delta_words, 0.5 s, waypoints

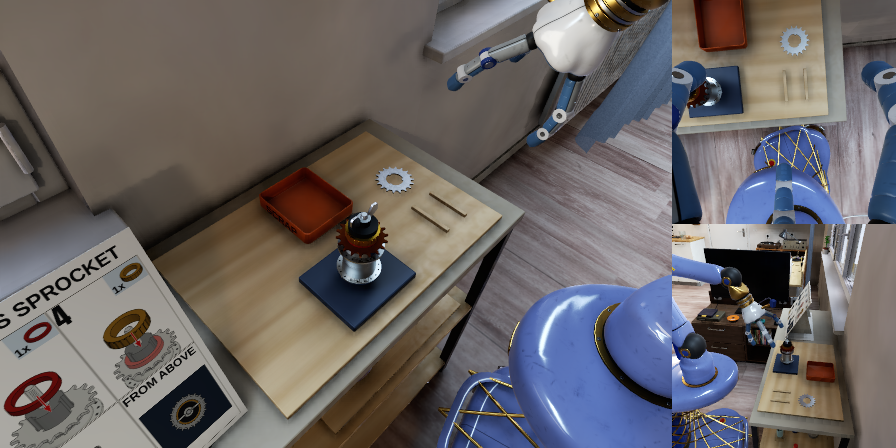R 232 323 527, -34 87 36, 94 28 21, 134, tips 0 -75 147, 65 38 147, -65 38 147. Camera 635, 2 75 66, 100 -2 0

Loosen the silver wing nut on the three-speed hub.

R left 4 down 1 near 1 close 37t500515500i481489499m519489499
